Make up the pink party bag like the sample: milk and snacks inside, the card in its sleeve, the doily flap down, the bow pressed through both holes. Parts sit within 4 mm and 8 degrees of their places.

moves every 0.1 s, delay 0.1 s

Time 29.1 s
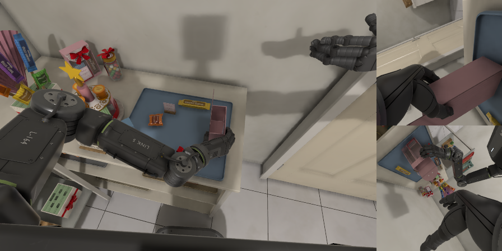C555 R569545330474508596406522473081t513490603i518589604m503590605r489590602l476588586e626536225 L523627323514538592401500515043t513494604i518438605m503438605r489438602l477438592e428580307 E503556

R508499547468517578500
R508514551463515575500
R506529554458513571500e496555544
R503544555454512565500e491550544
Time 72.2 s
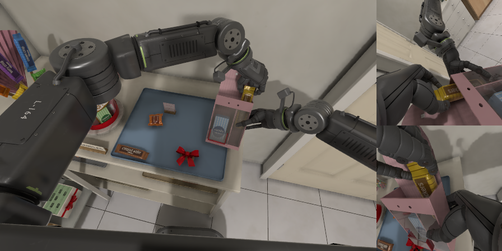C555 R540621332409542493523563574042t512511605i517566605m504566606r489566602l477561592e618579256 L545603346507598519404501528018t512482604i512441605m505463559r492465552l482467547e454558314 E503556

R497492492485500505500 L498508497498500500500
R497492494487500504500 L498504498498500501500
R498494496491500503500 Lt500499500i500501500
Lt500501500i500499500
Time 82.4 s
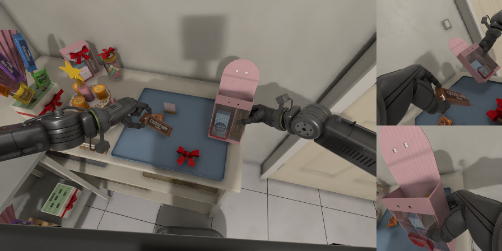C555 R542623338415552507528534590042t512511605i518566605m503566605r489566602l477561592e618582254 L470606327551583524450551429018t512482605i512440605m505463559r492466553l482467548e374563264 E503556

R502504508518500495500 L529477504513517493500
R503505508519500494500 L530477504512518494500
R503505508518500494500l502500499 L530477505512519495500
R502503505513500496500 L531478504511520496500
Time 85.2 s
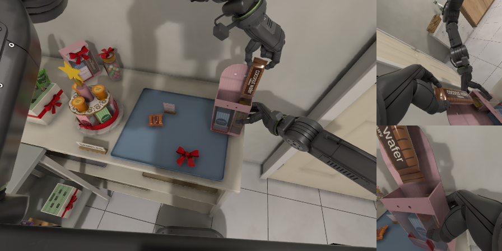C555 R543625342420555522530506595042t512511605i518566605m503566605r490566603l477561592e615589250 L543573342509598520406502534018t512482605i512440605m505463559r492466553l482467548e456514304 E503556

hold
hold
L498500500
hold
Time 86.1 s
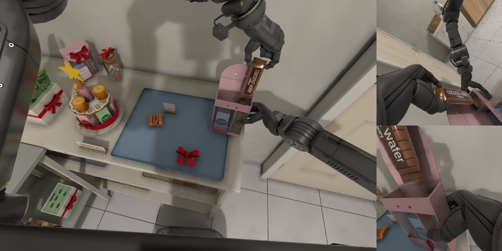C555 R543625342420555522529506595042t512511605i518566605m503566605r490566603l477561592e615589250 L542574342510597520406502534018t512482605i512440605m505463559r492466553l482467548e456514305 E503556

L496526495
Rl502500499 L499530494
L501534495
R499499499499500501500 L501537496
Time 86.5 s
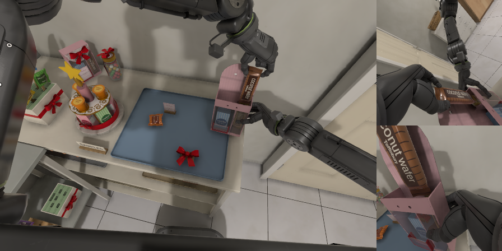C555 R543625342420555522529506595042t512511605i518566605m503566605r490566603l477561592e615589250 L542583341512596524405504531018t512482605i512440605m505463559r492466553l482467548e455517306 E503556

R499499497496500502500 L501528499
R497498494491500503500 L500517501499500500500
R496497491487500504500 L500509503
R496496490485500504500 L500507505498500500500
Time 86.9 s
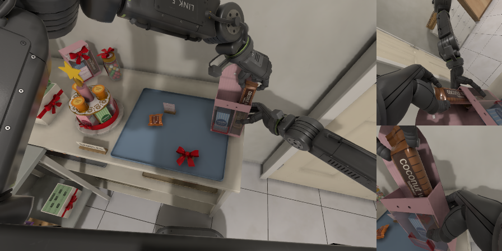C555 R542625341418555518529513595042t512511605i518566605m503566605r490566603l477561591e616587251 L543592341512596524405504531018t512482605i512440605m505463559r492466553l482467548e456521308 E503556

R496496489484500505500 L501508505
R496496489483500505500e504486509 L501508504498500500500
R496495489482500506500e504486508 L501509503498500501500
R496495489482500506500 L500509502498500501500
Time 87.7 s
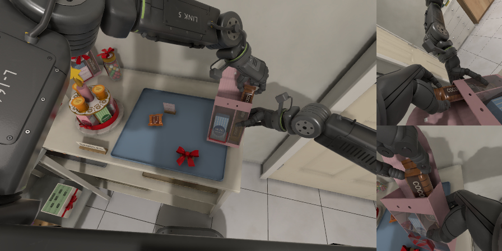C555 R540622333411546497526554580042t512511605i518566605m503566605r490566603l477561591e618579256 L544599344511598518405505531018t513482605i512440605m505463559r492466553l482467548e458530311 E503556

R496492491483500505500 L498507497498500501500
R497492492484500505500t503531492r500495499l500500501 L498507496498500501500
R497492492485500505500 L499505497498500500500
R497492494487500504500 L499502499498500500500t499498500e501509502
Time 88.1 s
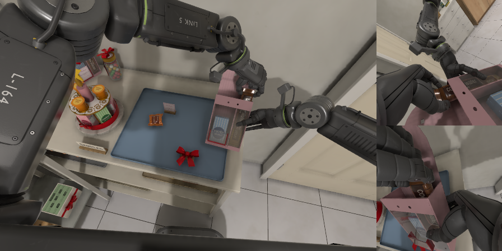C555 R539620330409539489522571567042t513511605i518566605m503566605r490566602l477561592e617578258 L543602343510598516405504531018t513482605i512440605m505463559r492466553l482467548e458531311 E503556

R497494496491500503500 L499500499t500499500i500501500e500508502
Lt500501500i500499500
R499498498 Li500498500
Lt500502500i500498500
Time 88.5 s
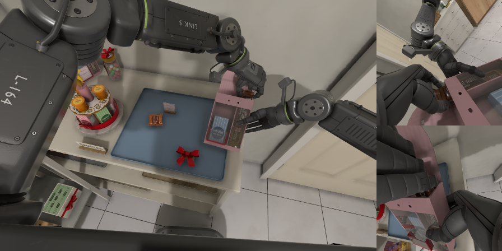C555 R539618329407535485519578559042t514511605i518566605m503566605r490565602l477561592e617578258 L543602343510598514405505531019t512483605i512439605m505463559r492466553l482467548e458533312 E503556

Lt500503500i500497500
Lt500505500i500496500m500500501r500500501l500500501
Lm500500502
Rt501531492l502500499 Li500498500m500500503r500500502l500500501
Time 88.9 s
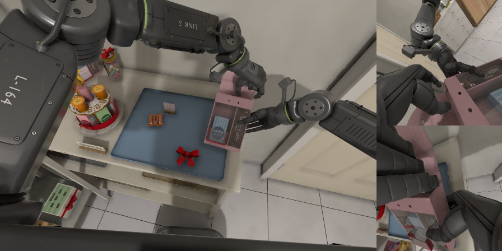C555 R539618329407535485519578559042t514511605i518566605m503566605r490565602l477561592e617578258 L543602343510598514405505531025t512487605i512435605m505463560r492466553l482467548e458533312 E503556

Ll500500501
Li500499500l500500501
Lr500501501
R499499499
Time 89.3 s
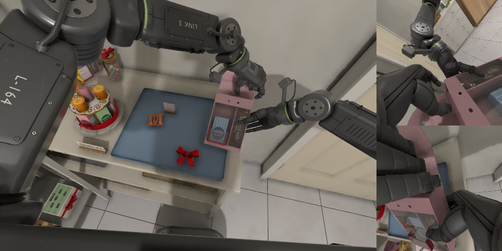C555 R539618329407535485519578560042t513511605i518566605m503566605r490565602l477561591e617578258 L543602343510598514405505531027t512488605i512433605m505463562r492467556l482467550e458533312 E503556

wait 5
L498499498
hold
hold
Rt500531492
hold
L499496499
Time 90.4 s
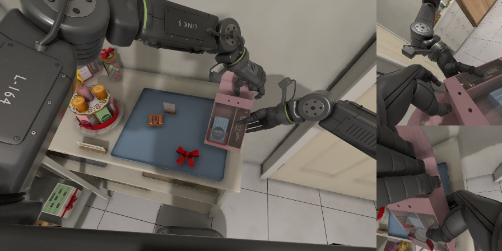C555 R539618329407535485519578560042t513511605i518566605m503566605r490566602l477561591e617578258 L543602343510598514405505531027t512488605i512433605m505463562r492467556l482467550e458533312 E503556

L498481500
L497466500500499499500t500503500i500497500
L492463499499498496500t500508500i500492500
L487472498497497491500t500513500i500487500
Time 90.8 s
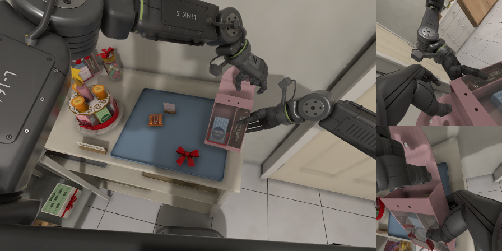C555 R539618329407535485519578560042t513511605i518566605m503566605r490566602l477561591e617578258 L542593343511598514405506530032t512491605i512430605m505463562r492467556l482467550e455528311 E503556

R499499499501500501500 L480488497495495486500t500513500i500487500
R498499499501501501500 L476500496493494482500
L473506495492493480500
L473507495492493480500t501501500
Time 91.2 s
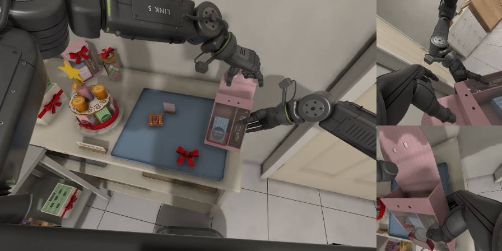C555 R539618329407534486519578560042t513511605i518566605m503566605r490566602l477561591e617578258 L536591342529595509406526523051t512504605i512417605m505463562r492467556l482467550e440533312 E503556

L473508495492492480500
R499499498500500501500 L474509494492492480500
L473509495493491481500
R499499499 L473509495493491481500
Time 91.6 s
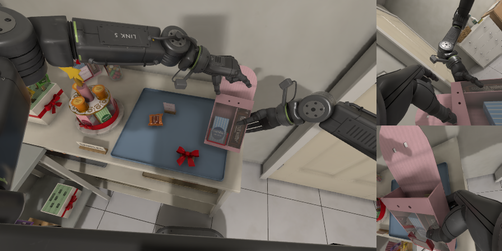C555 R539618329407533486519578560042t513511605i518566605m503566605r490566602l477561591e618578258 L528594341550587504413549510052t513505605i512417605m505463562r492467556l482467550e423547311 E503556

L473510496493490482500
L473511496492489483500
L473512497492487485500
L474512497491486486500
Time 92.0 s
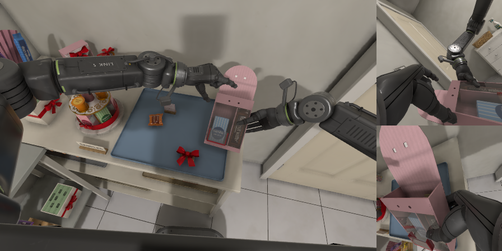C555 R539618329407533486519578560042t513511605i518566605m503566605r490566602l477561591e618578258 L520597340566575505425566494052t513505605i512417605m505463562r492467556l482467550e410564304 E503556

L474512497491485487500
L474513497491484488500
L473513498491483489500
L474514498491482490500
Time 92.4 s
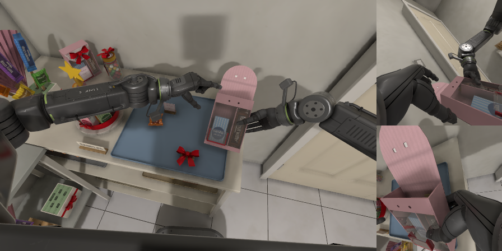C555 R539618329407533486519578560042t513511605i518566605m503566605r490566602l477561591e618578258 L511601340575566510438574473052t513505605i512417605m505463562r492467556l482467550e401578294 E503556

L474514499490482491500
L474515500490482492500
L474515501489482494500
Rl500500501 L474516502489482496500
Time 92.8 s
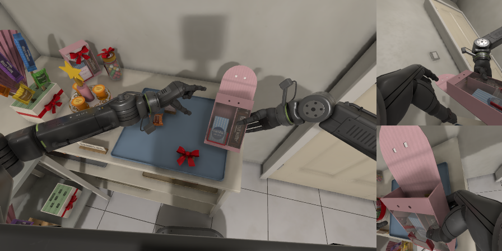C555 R539618329407533486519578560042t513511605i518566605m503566605r490566602l477561591e618578258 L502606340577560519454574452052t513505605i512417605m505463562r492467556l482467550e396590281 E503556

L475517503488482497500
L475518504488482498500
R500499499 L475518505487482499500
L475519506487482501500
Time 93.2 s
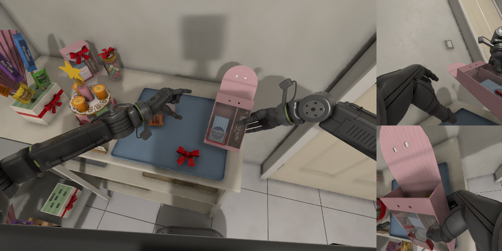C555 R539618329407533486519578560042t513511605i518566605m503566605r490566602l477561592e618578258 L493613343574562526468567433052t513505605i512417605m505463562r492467556l482467550e393596272 E503556

L475519507486483502500
L475519508485483503500
L475520509485484504500
L475521510484485504500e494490504
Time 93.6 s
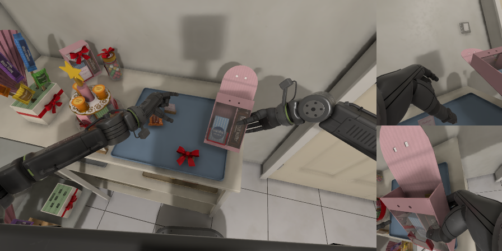C555 R539618329407533486519578560042t513511605i518566605m503566605r490566602l477561592e618578258 L484620346566569529482553417052t513505605i512417605m505463562r492467556l482467550e392596268 E503556

L474522511484486505500e494487508
L473523513483487506500e495485512
L473524514482488507500
L474524515482490508500
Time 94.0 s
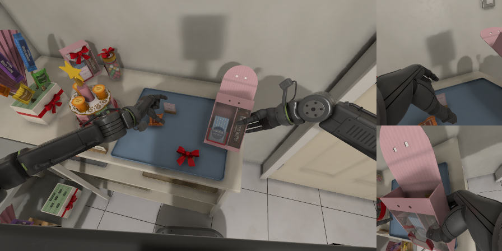C555 R539618329407533486519578560042t513511605i518566605m503566605r490566602l477561592e618578258 L475628350557578524493534406052t513505605i512417605m505463562r492467556l482467550e390592271 E503556

L474525516481490509500
Rl502500499 L474525516481491509500
L473525516481491509500
L475524515482492508500
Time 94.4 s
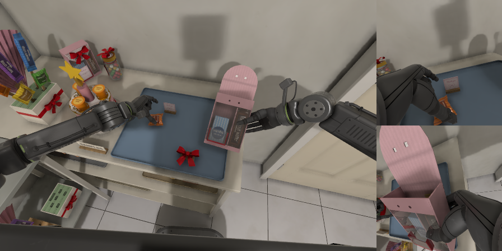C555 R539618329407533486519578560042t513511605i518566605m503566605r490566602l477561591e618578258 L466638356547588511502511401052t513505605i512417605m505463562r492467556l482467550e391587277 E503556

L482516511487494506500
hold
L497501501
hold
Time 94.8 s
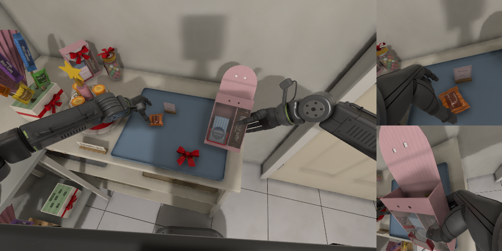C555 R539618329407533486519578560042t513511605i518566605m503566605r490566602l477561591e618578258 L461642358542591503507500400052t513505605i512417605m505463562r492467556l482467550e392586281 E503556

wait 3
L501500500
hold
L501500499
hold
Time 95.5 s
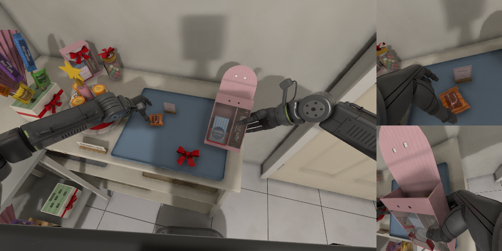C555 R539618329407533486519578560042t513511605i518566605m503566605r490566602l477561591e618578258 L461642359542591503507500400052t513505605i512417605m505463562r492467556l482467550e393586281 E503556

hold
L500514499t500499500i500502500
L500527499t500496501i501506501m500500499r500500499
L499532499t500499500i500502500m500500501r500499500
L499526499t500499500i500502500m499500500
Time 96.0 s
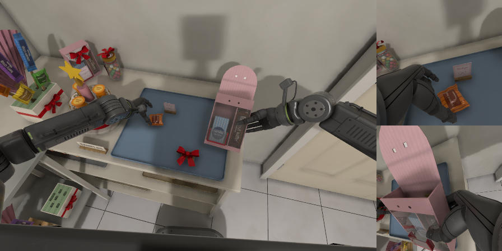C555 R539618329407533486519578560042t513511605i518566605m503566605r490566602l477561591e618578258 L461648359542591503507500400048t513502605i513421606m505463562r492467555l482467550e395589281 E503556

L499516498t500497500i500503500m500500498r500500499l500500499
L500507499t500500499i500499500m500500501r500501500l500500501
Lt500497500i500503500m500500499r500500499l501500500
L500500499t500500499i500502500m500500501r500500501l501500501
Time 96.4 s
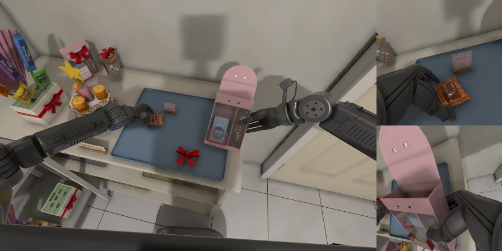C555 R539618329407533486519578560042t513511605i518566605m503566605r490566602l477561591e618578258 L461654359542591503507500400046t513501605i513422606m505464562r492467555l482467550e396591280 E503556

Lt500496500i500504500
Li500504500
Lt500495500
Li500504500
Lt500497500i500504500
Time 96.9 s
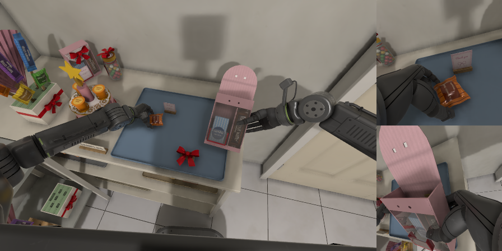C555 R539618329407533486519578560042t513511605i518566605m503566605r490566602l477561591e618578258 L461654359542591503507500400038t513496605i513427606m505463562r492466556l483467550e396591280 E503556

Lt499499500i500502500
Lt500497500i500503500m500500498r500500498l500500498
Rt502531492i499482496l500500501 Lt500495500i500504500m500500497
Lr500500497l500500498
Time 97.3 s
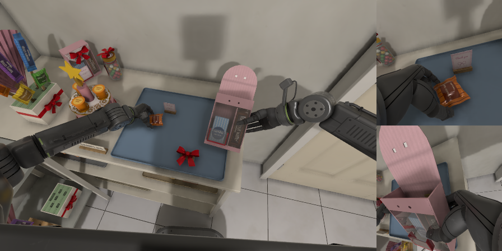C555 R539618329407533486519578560042t513511605i518566605m503566605r490566602l477561591e618578258 L461654359542591503507500400037t513495605i513428606m505463561r492466555l482467549e396591280 E503556

Li500505500m500500498l500500498
Lm500500498r500500498
Lr500499498
hold
L500497499
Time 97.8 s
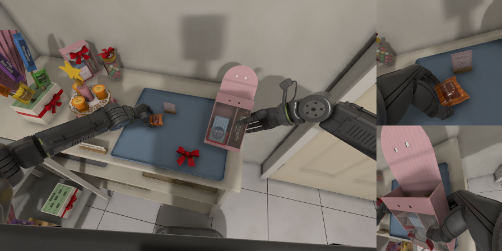C555 R539618329407533486519578560042t513511605i517566605m503566605r490566602l476561592e618578258 L461654359542591503507500400036t513494604i512429606m505463558r492466551l482467547e396591280 E503556

L500486499
L501473499501500500500e493487503
L505465501505503498500
L511463503510506497500
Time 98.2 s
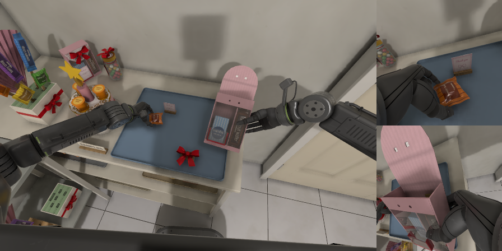C555 R539618329407533486519578560042t513511605i517566605m503566605r490566602l476561592e618578258 L462648359542591503507501400035t513494604i512429606m505463558r492466551l482467547e394588281 E503556

L516467505515509495500
L520471506518510494500
L521474506519510494500
Rt501531492l502500499 L522476506520511494500
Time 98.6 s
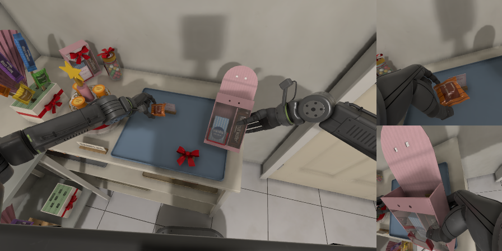C555 R539618329407533486519578560042t513511605i517566605m503566605r490566602l476561592e618578258 L467637361548587514497518402035t513494604i512429606m505463558r492465551l482467547e393588280 E503556

L521476506520512494500
L521477506519512494500
L521477506518513495500
L522477506518514495500
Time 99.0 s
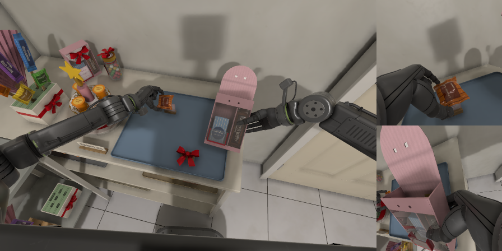C555 R539618329407533486519578560042t513511605i517566605m503566605r490566602l477561591e618578258 L475629364556578526486540410035t513494604i512429606m505463558r492465551l482467547e395591279 E503556

L522477505517515496500
L522478504517515497500
L521478504516516498500
L522479504515517499500
